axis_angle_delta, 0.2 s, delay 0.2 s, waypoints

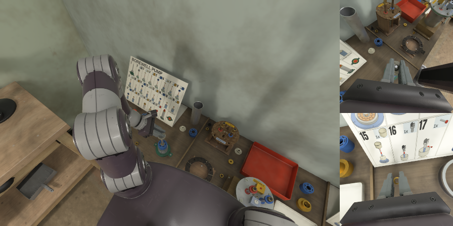R 240 -719 35, 58 -11 -81, -16 -99 2, 18. L 308 207 220, 23 -64 -73, -94 -34 0, 16. Base. Head 24 56. Camera 6 26 923, 51 23 -83, 41 -91 0

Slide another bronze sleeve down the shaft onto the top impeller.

right position: 1.7 7.2 4.8; rotation: 0.04 0.01 1.00 7.4; gripper: 1.4
left position: -0.1 -0.1 -6.8; rotation: 0.33 0.37 0.87 0.6; gripper: 1.3
base: 0.0 0.0 0.0
head: -0.3 0.0
